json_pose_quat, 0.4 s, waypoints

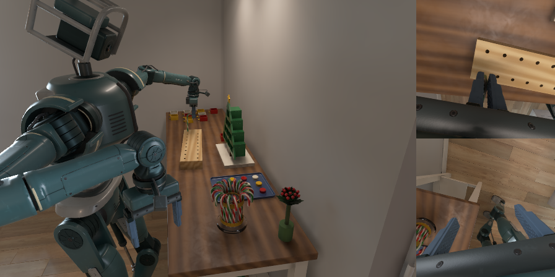R 302 -344 240, 0 0 -100, -77 -64 0, 96. L 267 729 150, -4 0 -100, 9 -100 0, 8. Base. Camera 458 -819 679, -6 91 -40, 100 6 -3
{"right": {"position": [0.302, -0.344, 0.240], "rotation": [0.001, -0.906, 0.423, -0.002], "gripper": 0.096}, "left": {"position": [0.267, 0.729, 0.150], "rotation": [0.001, 0.999, 0.043, -0.020], "gripper": 0.008}, "base": [0.000, 0.000, 0.000]}

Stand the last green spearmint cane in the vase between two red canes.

{"right": {"position": [0.302, -0.345, 0.240]}, "left": {"position": [0.277, 0.654, 0.281], "rotation": [0.003, 0.986, -0.166, -0.018], "gripper": 0.005}}
